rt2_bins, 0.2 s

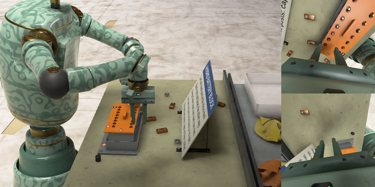R 460 -336 213, 0 1 -100, -100 -4 0, 26. L 399 25 144, 0 0 -100, -94 -33 0, 41. Base. Camera 616 -1701 875, -10 92 -38, 99 10 -2

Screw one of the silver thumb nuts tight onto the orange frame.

0 128 128 128 128 128 128 196 142 168 118 127 128 169 160 128 128 128
